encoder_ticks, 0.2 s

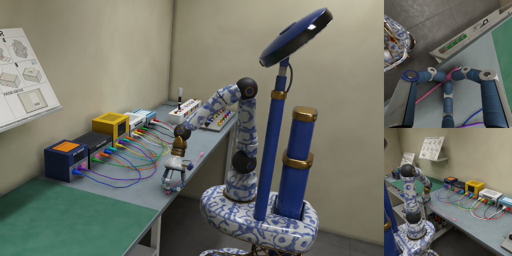R joints -49 0 -19 134 38 39 -30, 309 259 806, -1 44 -90, 85 48 22, 12, tips 0 -12 133, 14 8 132, -11 7 134. Torso joints 332. Base. Camera -198 1540 1573, 30 -89 -33, -94 -34 8
1491,2044,1837,3576,2479,2494,1708,12,0,-12,133,14,8,132,-11,7,134,332,0,0,2048

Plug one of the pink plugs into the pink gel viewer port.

1490,2045,1838,3577,2480,2492,1707,7,0,-10,133,10,6,133,-10,7,133,332,0,0,2048
